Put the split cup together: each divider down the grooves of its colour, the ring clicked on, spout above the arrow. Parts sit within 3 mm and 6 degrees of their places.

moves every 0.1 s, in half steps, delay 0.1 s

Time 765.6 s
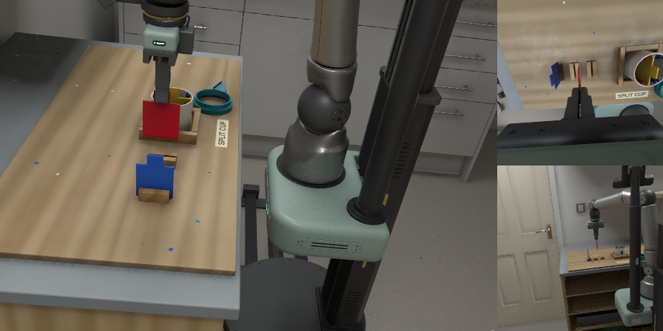C534 R473601448500600500499500600002e542537505

R499486588
R499496591
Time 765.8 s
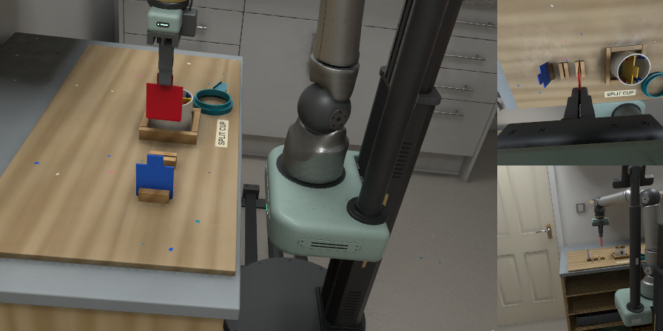C534 R473599458500600500499500600002e546537508

R498500592
R498500589
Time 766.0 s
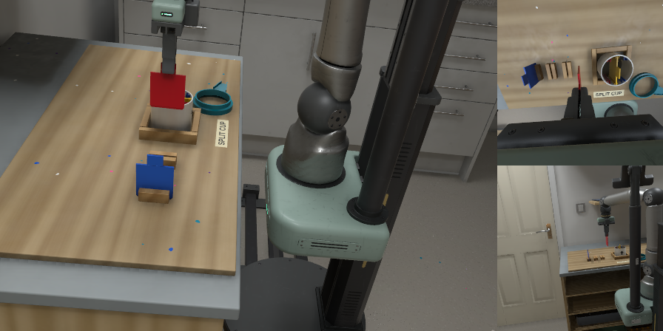C534 R473599468500600499499501600002e551536512

R499506575
R499512557e514500517
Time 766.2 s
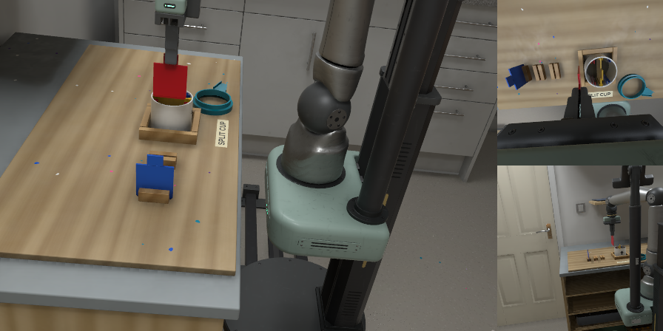C534 R473599477500600499499501600002e555536514

R498516534
R499516514
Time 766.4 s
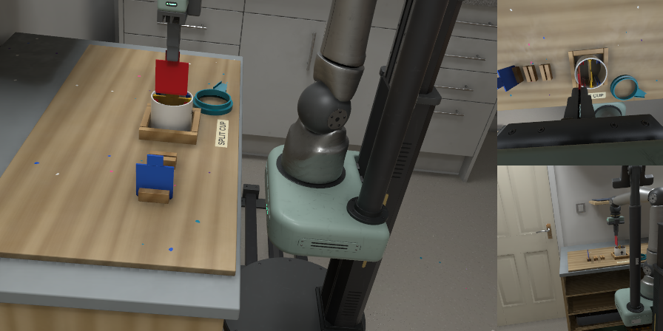C534 R473600483500600500499500600002e557536516

hold
R500502500
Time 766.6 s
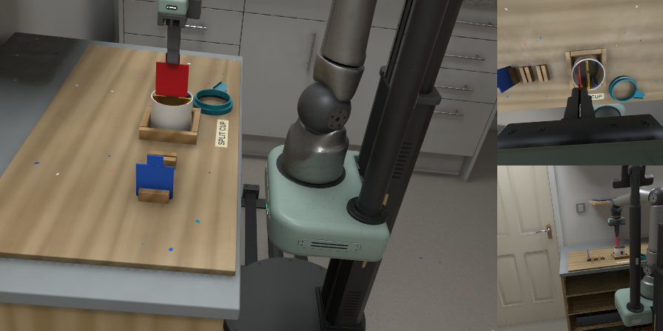C534 R473602484500600500499500600002e557536516

hold
hold
R500508500
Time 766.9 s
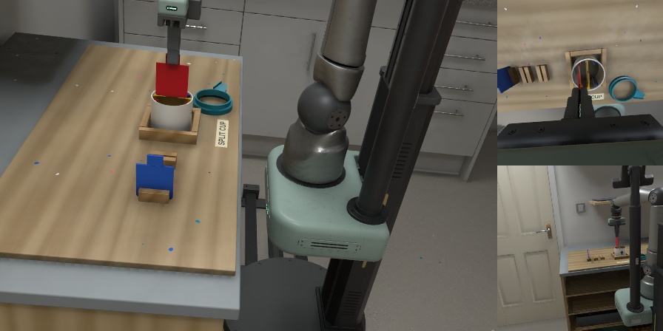C534 R473602484500600500499500600002e557536516

R500518500
R500528500500498500500
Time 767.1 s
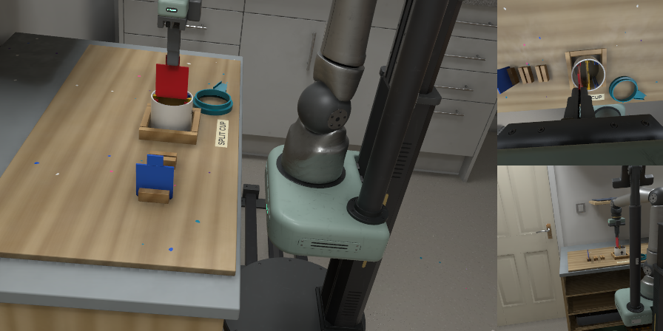C534 R473603484500600500499500600002e557536516

R500536500
R500548500
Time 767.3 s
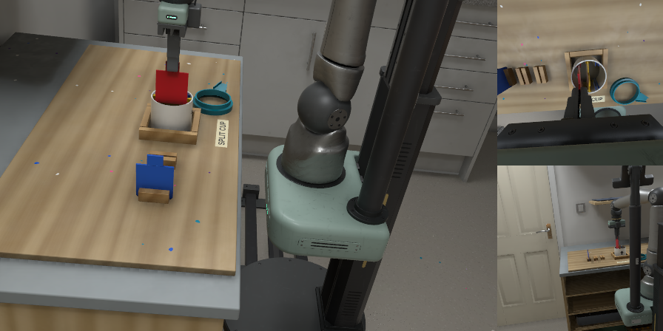C534 R473607484500600500498500600002e557536516

R500558500
R500556500
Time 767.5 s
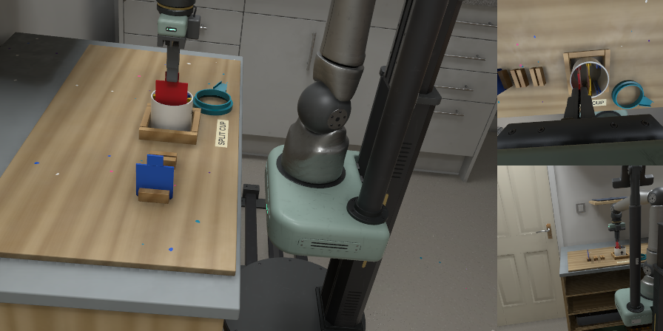C534 R473613484500600500498500600002e556536516

R500546500
R500530500
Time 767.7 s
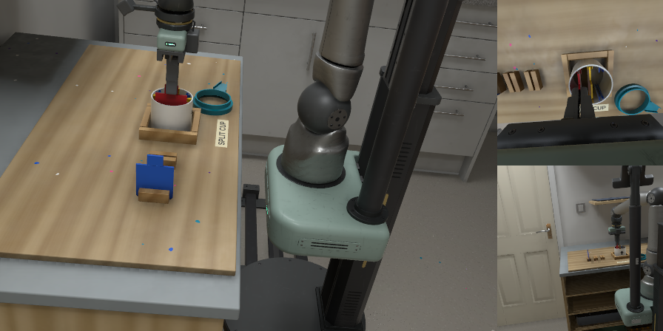C534 R473619484500600500498500600002e555536515

R500514500
R500506500
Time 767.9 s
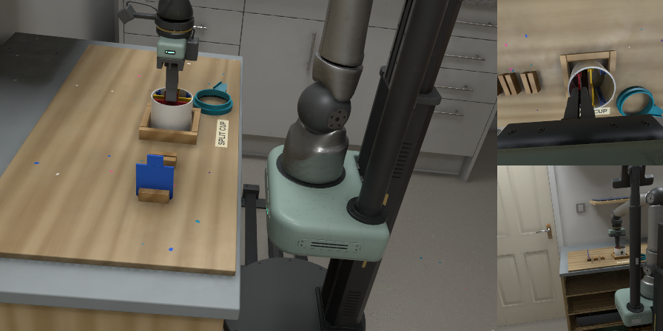C534 R473622484500600500498500600002e554536515

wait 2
R500504500500500500510
hold
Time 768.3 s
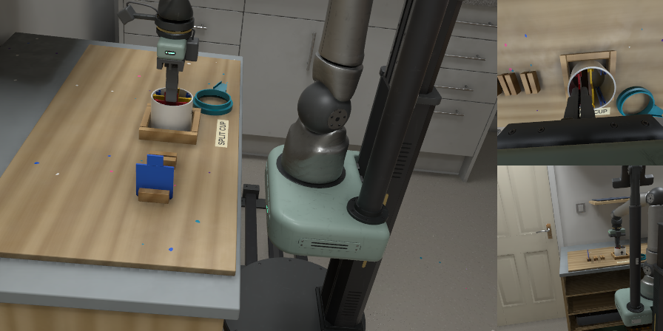C534 R473622484500600500498500600002e554536514

hold
hold
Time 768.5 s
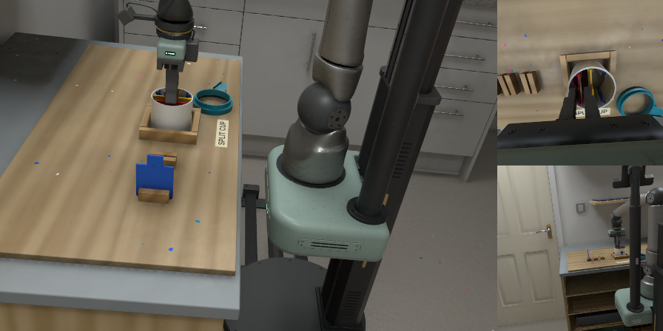C534 R473622484500600500498500600012e553536514

R500488500
R500468500
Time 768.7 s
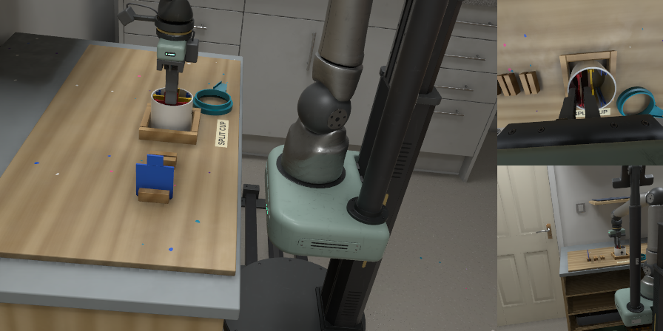C534 R473622484500600500498500600012e553536514

R499456487
R500454466
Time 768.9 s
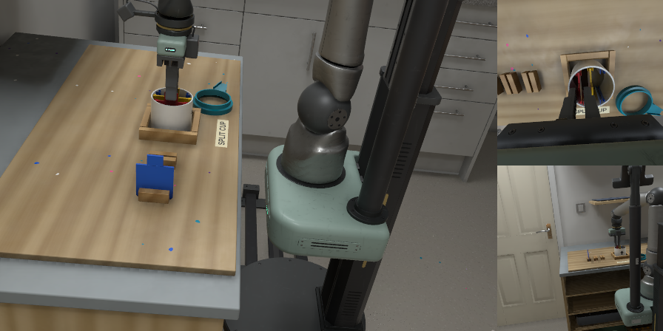C534 R473619484500600500498500600012e554536515

R502466438500500500505
R503486412
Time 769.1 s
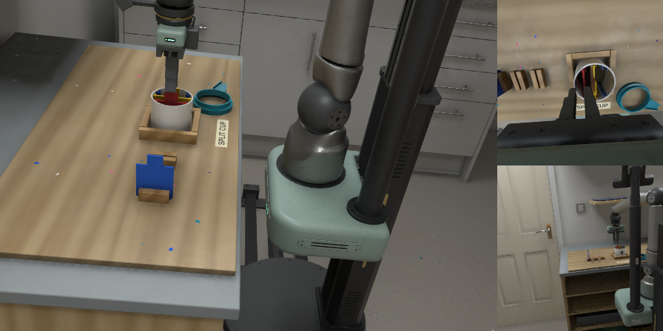C534 R473614480500600500498500600012e554536515

R502498395500500500507
R501500391
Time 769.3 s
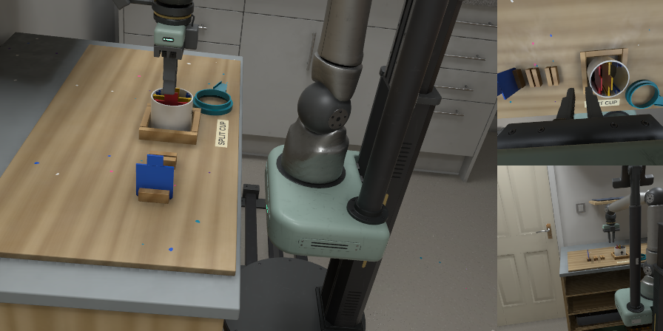C534 R473612471500600500498500600017e551536513

R503500391
R503502391
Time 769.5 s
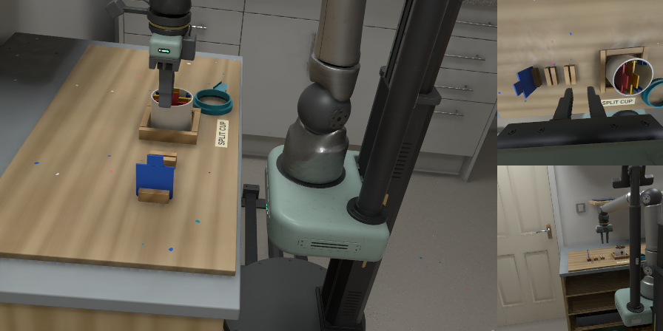C534 R473612458500600500498500600024e546537509

R501502398
R501504412
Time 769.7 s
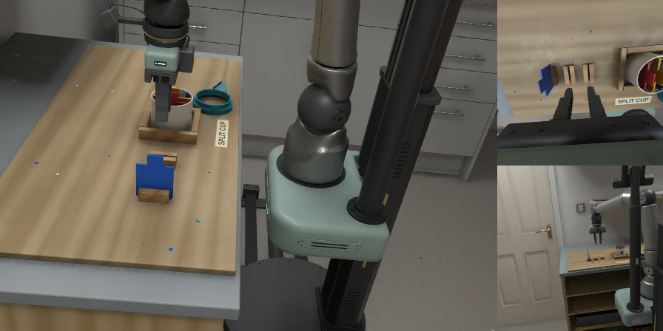C534 R473612446500600500498500600024e541537504

R500508433
R502514456
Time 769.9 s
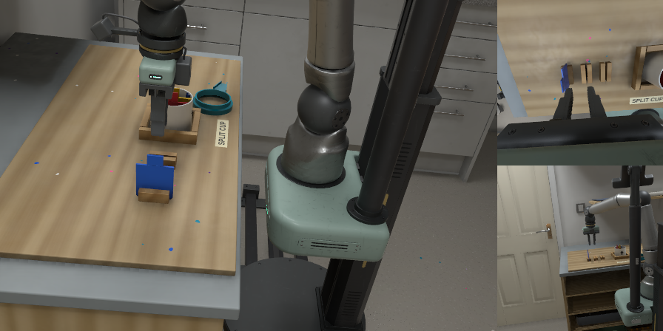C534 R473612436500600500498500600024e536539499

R500514479
R501508492
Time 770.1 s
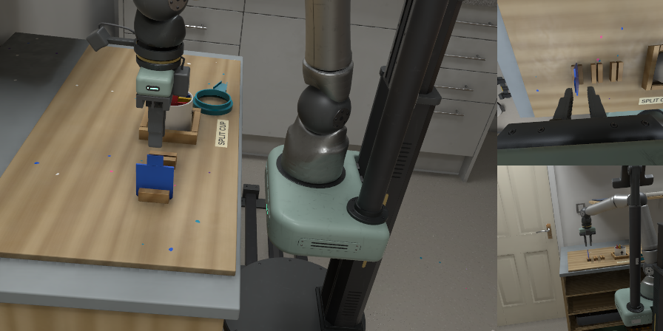C534 R473614431500600500498500600024e534540496

hold
hold
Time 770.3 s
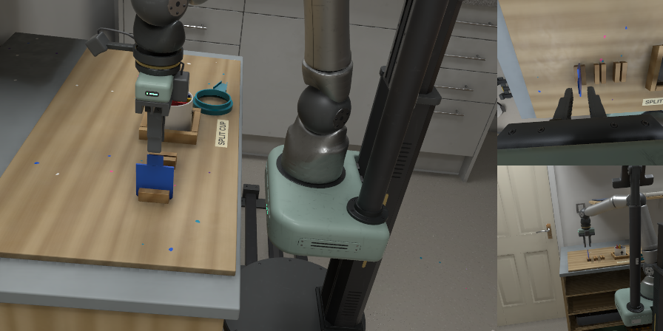C534 R473615430500600500498500600024e533540496

hold
R498516501
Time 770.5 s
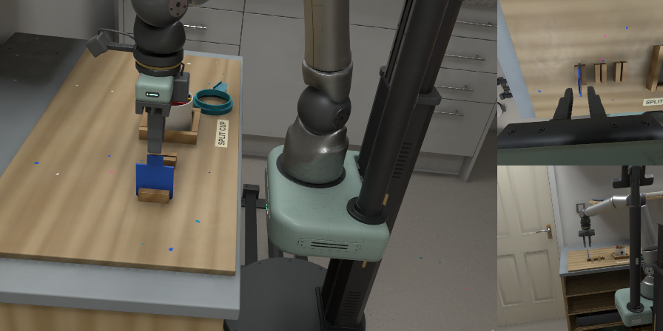C534 R474615430500600500498500600024e533540496

R498532501
R500534500
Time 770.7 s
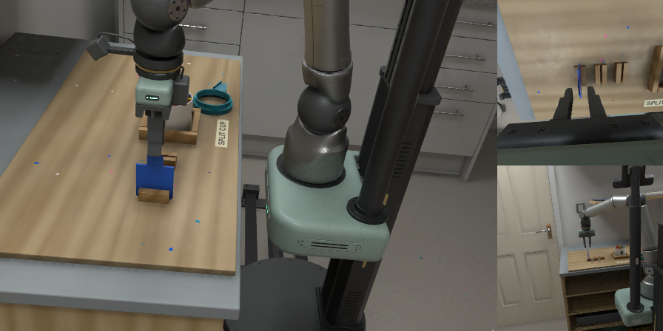C534 R473617430500600500498500600024e533540496

R501526502
R500516500
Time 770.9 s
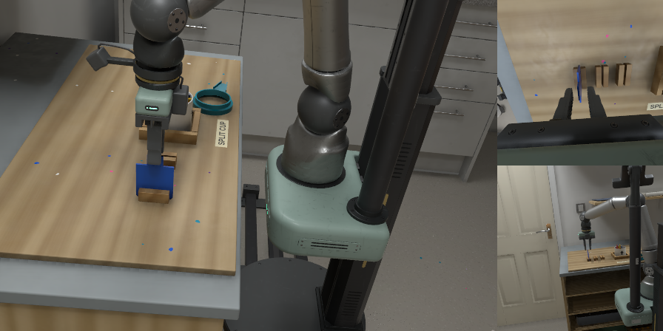C534 R473621430500600500498500600024e533540495

R500510500
hold
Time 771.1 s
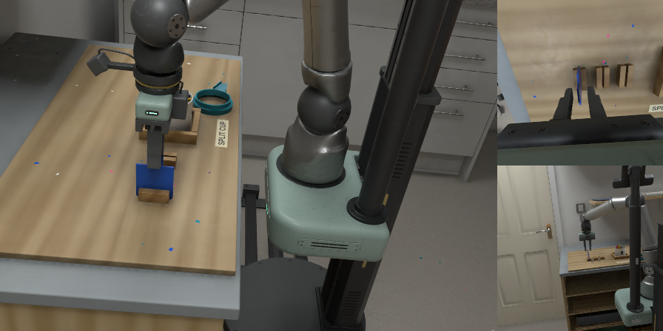C534 R473622430500600500498500600024e532540495

hold
R500500500500500500476
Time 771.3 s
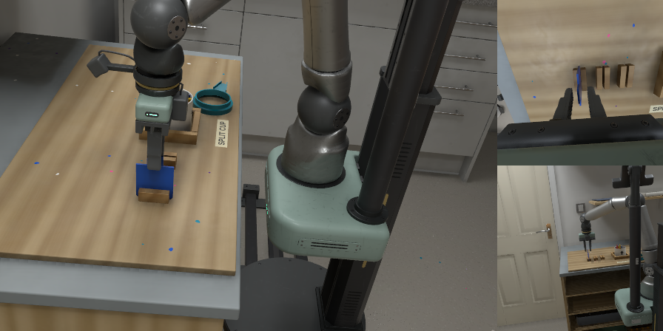C534 R473623430500600500498500600024e532540495

hold
hold
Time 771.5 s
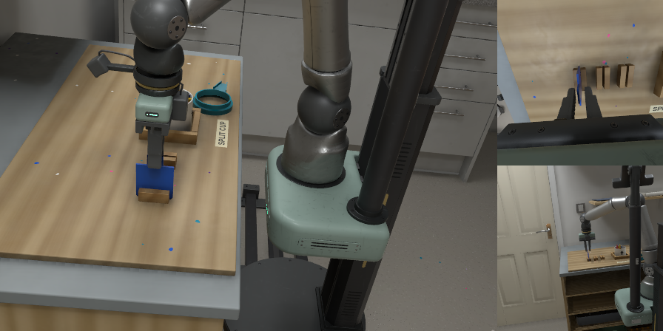C534 R473623430500600500498500600002e532540495

hold
R500498500
R500484500
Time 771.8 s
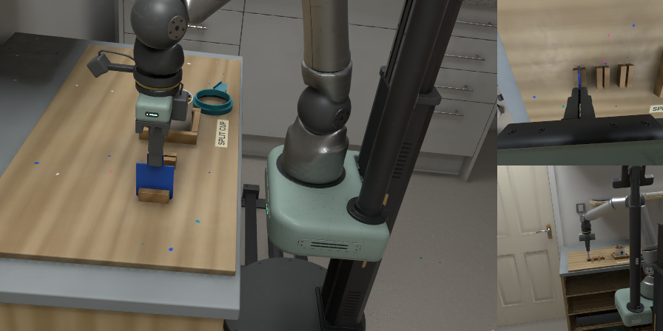C534 R473623430500600500498500600002e532540495

R500466500
R500444500
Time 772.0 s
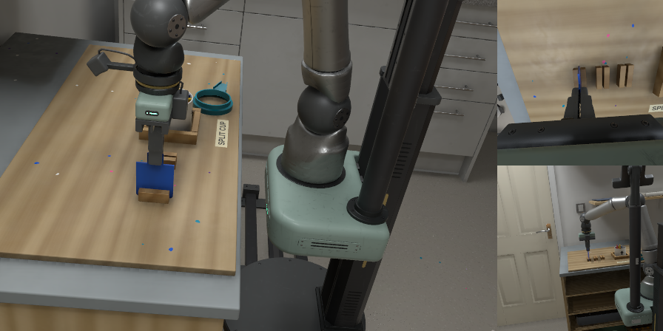C534 R473621430500600500498500600002e532540495

R500426503
R501416513
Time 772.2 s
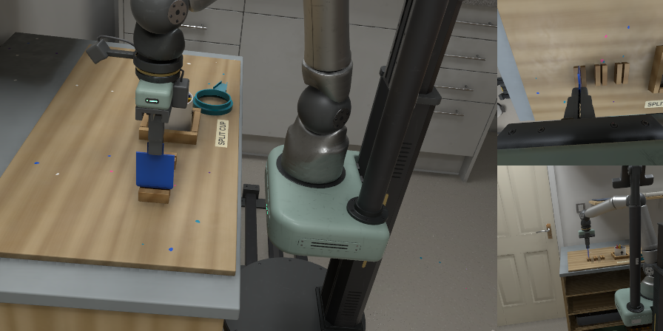C534 R473615430500600500498500600002e533540496

R499416530
R499434559
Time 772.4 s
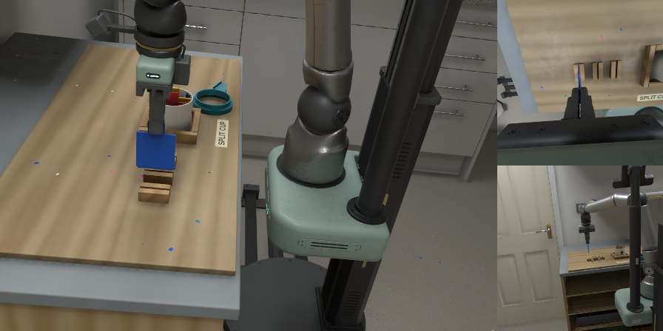C534 R474606431500600500498500600002e535539497

R498462584
R499484596
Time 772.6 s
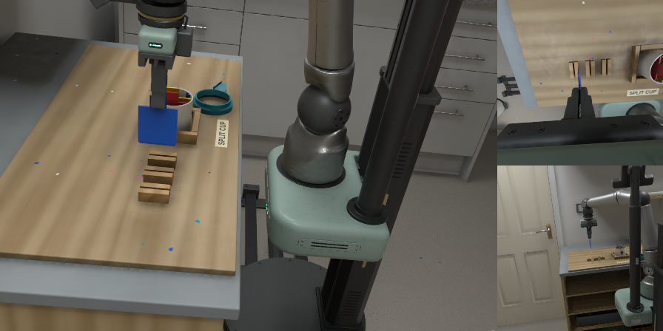C534 R473598437500600500498500600002e538538501

R499496599
R497500600
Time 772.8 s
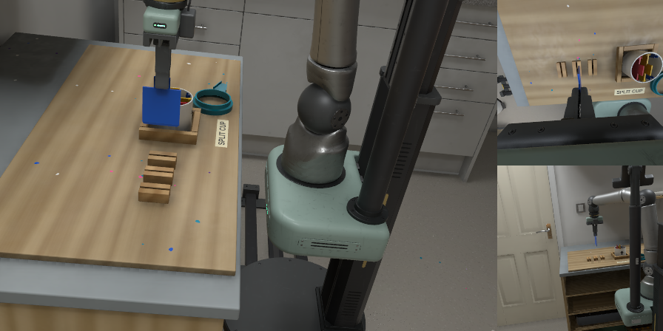C534 R473596448500600500498500600002e543537506

R497500600
R499500599
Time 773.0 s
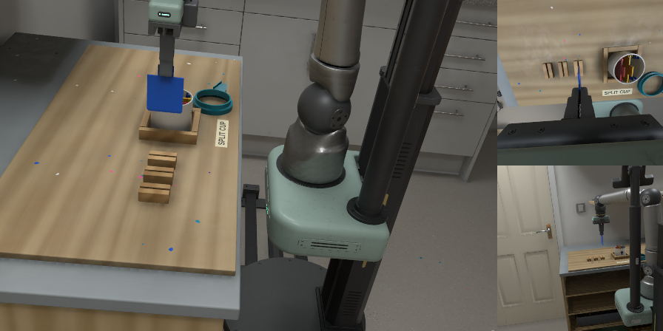C534 R473596459500600500498500600002e548536510

R499500599
R497500600
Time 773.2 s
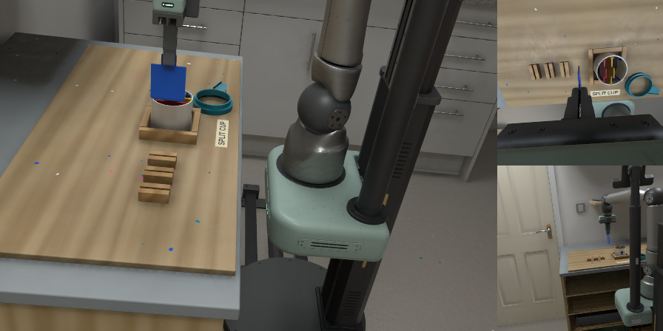C534 R473596470500600499498501600002e553536513

R498502595
R499514575
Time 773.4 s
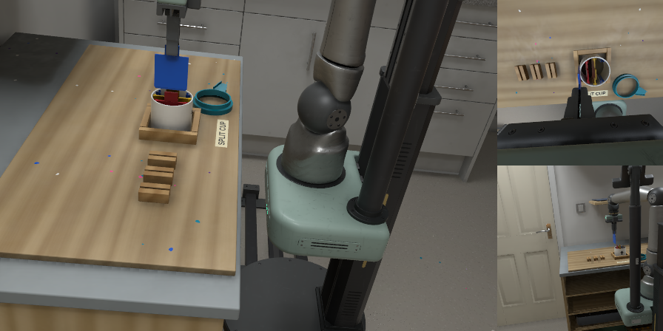C534 R473596482500600499498501600002e557536515

R498528549e509502513
R500528524
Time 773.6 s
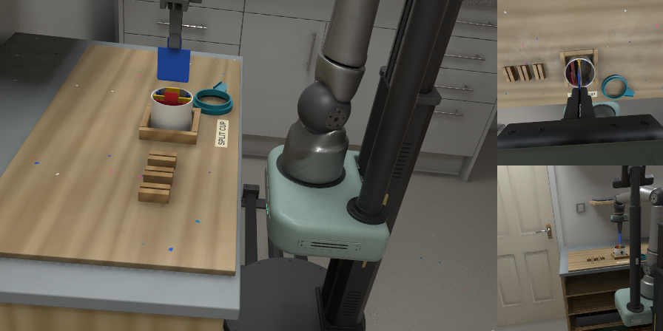C534 R473597491500600499498501600002e560537517

R500522506
hold
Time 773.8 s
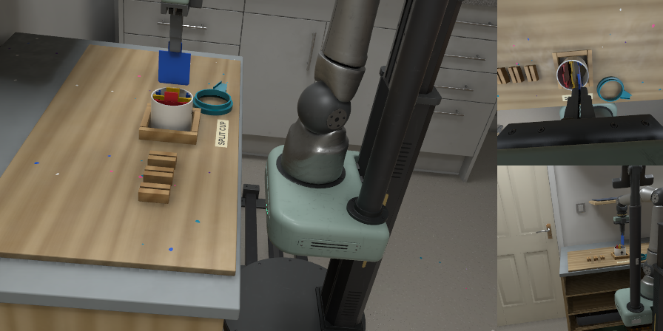C534 R473601494500600500498500600002e560537518

R500504500
hold
